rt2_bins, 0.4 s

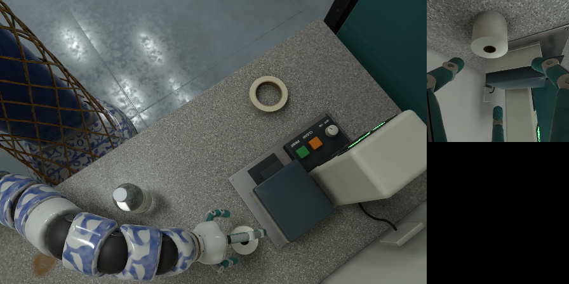R 771 386 130, 29 61 -74, -62 71 34, 108, tips 0 -62 147, 54 31 147, -53 31 147. Camera 715 348 939, -20 14 -97, 57 82 0

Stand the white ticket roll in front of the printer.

0 133 120 118 128 128 119 62 128 128 128 128 128 128 128 128 128
